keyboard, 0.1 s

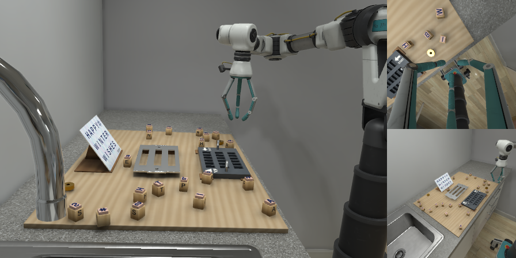R 176 252 1207, 1 100 0, 91 0 42, 36, tips 0 -25 200, 21 12 199, -21 12 199. Base. Camera 360, 1 25 97, 100 -5 0

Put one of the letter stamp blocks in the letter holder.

> a4 f3 s8 q3
